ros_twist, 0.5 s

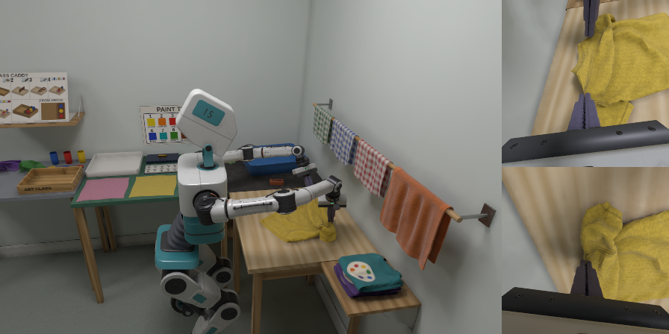R 662 -89 49, 19 28 -94, -95 31 -10, 2. L 647 134 59, 24 -50 -83, -96 -24 -13, 2. Base. Camera -12 -1416 1024, 17 88 -44, 98 -18 2

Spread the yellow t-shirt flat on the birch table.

right_twist: {linear: {x: -0.063, y: -0.014, z: 0.161}, angular: {x: 0.32, y: -0.09, z: 0.06}}
right_gripper: {position: 0.005}
left_twist: {linear: {x: -0.050, y: -0.002, z: 0.134}, angular: {x: -0.11, y: 0.03, z: 0.00}}
left_gripper: {position: 0.000}
cmd_vel: {linear: {x: 0.000, y: 0.000}, angular: {z: 0.000}}
